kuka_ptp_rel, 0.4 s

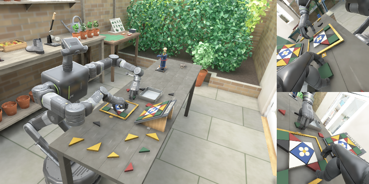R joints 103 16 -97 121 43 -60 72, 405 124 47, 14 17 -98, 65 73 22, 50, tips 15 14 124, 24 79 125, 7 79 126, -10 41 66, -21 39 60. L joints 97 92 -92 107 124 -72 -72, 367 386 15, 0 0 -100, -17 98 0, 44, tips 15 -15 124, 24 -73 126, 7 -73 125, -10 -42 56, -22 -42 51. Torso joints 182. Base. Camera 960 -853 823, -35 80 -48, 90 43 7

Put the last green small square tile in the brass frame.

R: PTP_REL {A1 0.53, A2 0.83, A3 0.30, A4 0.64, A5 1.26, A6 0.48, A7 -1.10}
R: GRIP(50.3)
R: SET_thumb({thumb_x 0.6, thumb_y 1.0, thumb_z 0.0})
L: PTP_REL {A1 0.22, A2 0.07, A3 0.27, A4 0.05, A5 0.05, A6 -0.40, A7 0.26}
L: GRIP(28.8)
